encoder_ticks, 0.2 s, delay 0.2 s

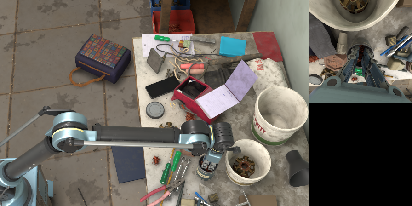R joints 1 40 100 1 92 -160, 1104 -8 94, -5 2 -100, -36 -93 0, 16. Camera 736 -712 1748, 9 52 -85, 99 -10 4
2058,2506,3190,2062,3095,231,16

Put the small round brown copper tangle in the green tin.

2058,2506,3195,2062,3095,231,29
